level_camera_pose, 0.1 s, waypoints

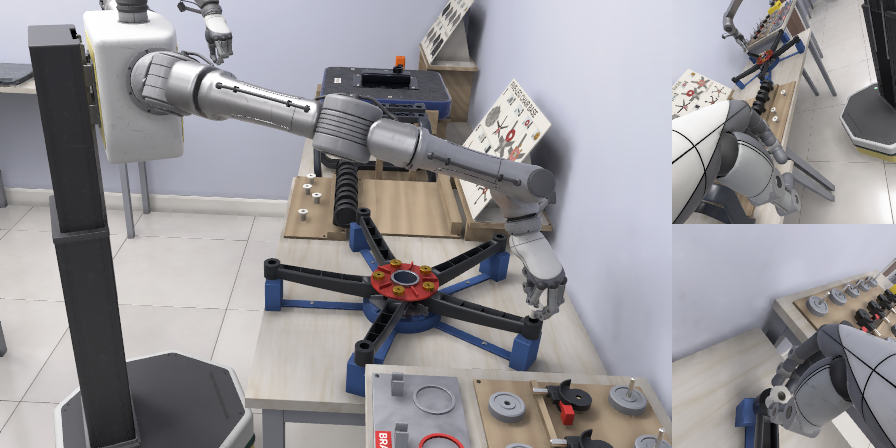R 407 696 1046, 3 99 17, 40 15 -90, 18, tips 16 34 134, 26 67 135, 6 69 135, -11 47 60. L -360 528 2118, 0 100 0, -54 0 84, 4, tips 17 -36 122, 19 -66 124, 7 -47 80, -11 -43 71. Base. Camera 1620, 2 46 89, 100 -4 0
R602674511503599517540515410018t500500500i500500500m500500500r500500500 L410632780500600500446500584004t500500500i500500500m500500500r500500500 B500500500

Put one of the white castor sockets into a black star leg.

R602675511503599517540515409003t501523491i498489496m500487494 L410632780500600500446500584003 B500500501
